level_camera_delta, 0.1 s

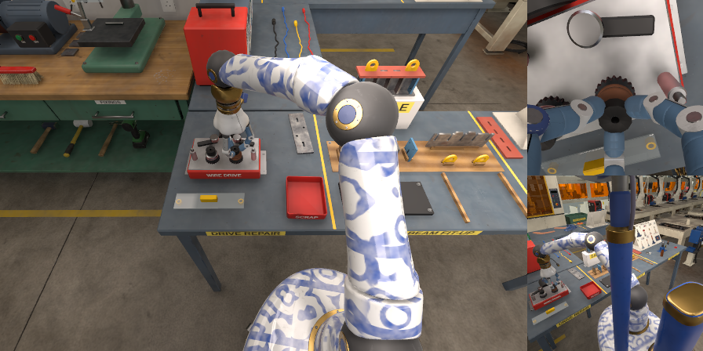R -84 564 514, 0 100 0, 66 0 -75, 20, tips 0 -18 145, 16 8 145, -17 9 145. Base. Camera 1521, 0 81 59, 100 0 0

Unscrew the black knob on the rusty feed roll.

R500500499500502500487t500499500i500501500m499500500 B500500500
